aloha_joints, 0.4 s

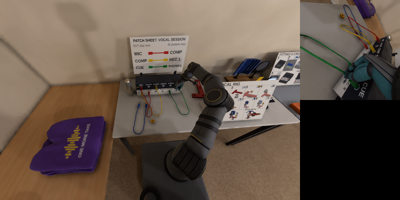R joints 46 59 51 63 -23 69 -101, 566 -136 108, 17 -31 -93, 0 95 -32, 0, tips 11 36 104, 18 40 105, 3 44 106. Torso joints 575. Base. Head -5 52. Camera 12 152 700, 61 -5 -79, -9 -100 0
[0.806, 1.033, 0.889, 1.101, -0.408, 1.198, -1.768, 0.00, 0.011, 0.036, 0.104, 0.018, 0.040, 0.105, 0.003, 0.044, 0.106, 0.575, 0.000, 0.000, 0.000, -0.085, 0.909]

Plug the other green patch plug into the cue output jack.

[0.825, 1.016, 0.895, 1.135, -0.402, 1.179, -1.767, 0.42, 0.014, 0.014, 0.104, 0.017, 0.065, 0.104, 0.004, 0.061, 0.105, 0.575, 0.000, 0.000, 0.000, -0.085, 0.909]
